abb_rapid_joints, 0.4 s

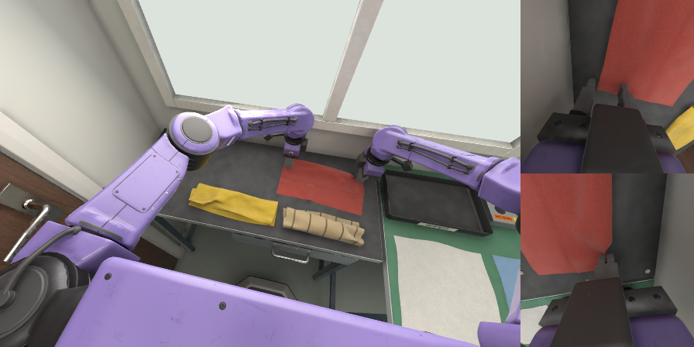R joints 91 37 59 75 -62 -71 -34, 579 -254 815, 2 0 -100, 100 -2 2, 3. L joints 86 -4 60 44 -50 -77 -24, 603 5 822, 4 0 -100, -100 2 -4, 44. Torso joints 776. Base. Head 12 58. Camera 117 14 1477, 52 11 -85, 21 -98 0
T_ROB_R: MoveAbsJ [90.9,37.2,59.3,75.0,-61.9,-70.8,-33.9], vmax, fine, tool0;
T_ROB_R: g_MoveTo 2.5;
T_ROB_L: MoveAbsJ [85.8,-3.6,59.7,44.1,-50.5,-76.7,-24.2], vmax, fine, tool0;
T_ROB_L: g_MoveTo 44.3;
Set_torso [775.7];
Set_base [0.0,0.0,0.0];
Set_head [12.1,58.1];

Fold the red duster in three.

T_ROB_R: MoveAbsJ [90.6,37.0,59.3,74.7,-61.8,-70.8,-34.1], vmax, fine, tool0;
T_ROB_R: g_MoveTo 0.0;
T_ROB_L: MoveAbsJ [82.5,-6.7,60.5,35.9,-48.2,-79.7,-27.6], vmax, fine, tool0;
